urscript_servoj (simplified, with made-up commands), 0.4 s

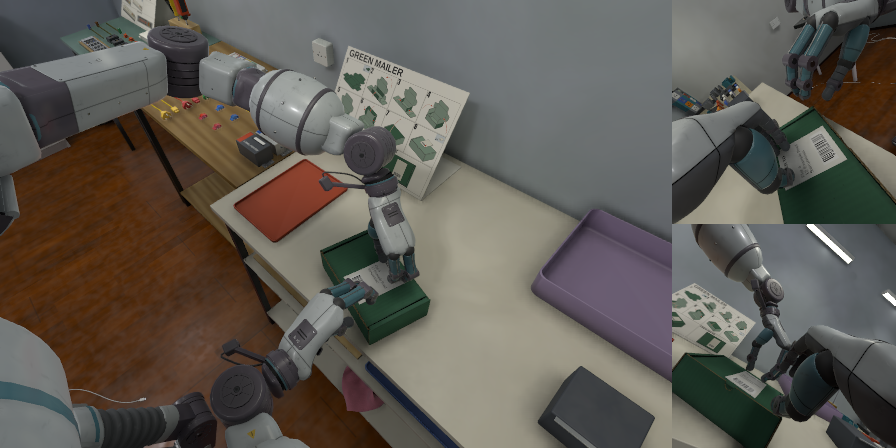R joints 42 52 -80 137 -59 -77 91, 486 -89 129, 75 8 -65, 65 6 76, 47, tips 21 24 153, 30 92 154, 6 92 154. L joints 97 34 -96 99 101 -48 -45, 616 -40 100, 1 0 -100, 16 99 0, 32, tips 20 -32 153, 30 -83 155, 6 -85 155. Torso joints 487. Base. Camera 295 -381 778, 33 57 -75, 81 -58 -7
right: servoj([0.7273, 0.9102, -1.3984, 2.3966, -1.0317, -1.3363, 1.5916])
right: rq_move(154)
right: set_thumb([0.021, 0.024, 0.153])
right: set_index([0.030, 0.092, 0.154])
right: set_middle([0.006, 0.092, 0.154])
left: servoj([1.6988, 0.6015, -1.6833, 1.7330, 1.7569, -0.8390, -0.7769])
left: rq_move(187)
left: set_thumb([0.020, -0.032, 0.153])
left: set_index([0.030, -0.083, 0.155])
left: set_middle([0.006, -0.085, 0.155])
set_torso([0.487])
set_base([0.000, 0.000, 0.0000])

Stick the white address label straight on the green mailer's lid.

right: servoj([0.5199, 1.2366, -1.1014, 2.4079, -1.0856, -0.8967, 1.8718])
right: rq_move(106)
right: set_thumb([0.021, 0.013, 0.153])
right: set_index([0.030, 0.102, 0.154])
right: set_middle([0.006, 0.103, 0.155])
left: servoj([1.6858, 0.5934, -1.6859, 1.7128, 1.7572, -0.8337, -0.7946])
left: rq_move(190)
left: set_index([0.030, -0.084, 0.155])
left: set_middle([0.006, -0.084, 0.155])
set_base([0.000, 0.000, 0.0006])
